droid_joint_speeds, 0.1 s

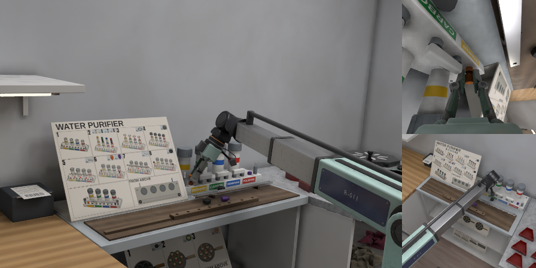R joints 13 95 186 186 29 -86 -72, 915 -82 59, 25 44 -87, -87 50 0, 17. Torso joints 546. Base. Camera -327 943 495, 75 -64 -17, -64 -77 6

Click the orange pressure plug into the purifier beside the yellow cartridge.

[0.01, -0.04, -0.007, -0.007, 0.00, 0.03, -0.02, 1.00, 0.000, 0.000, 0.000, 0.00]
